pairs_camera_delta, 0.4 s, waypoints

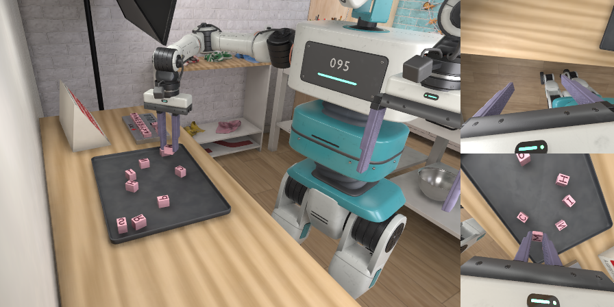R -186 -23 975, -6 88 48, -97 -17 18, 27. L 286 47 529, -6 88 47, -68 -38 62, 128. Base. Camera 530, 6 -88 -48

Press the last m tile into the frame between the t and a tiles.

R: position x=-26 y=-41 z=+61 rotation rx=-2.6 ry=+36.0 rz=+19.5 grip=-27 | L: position x=+0 y=+0 z=+0
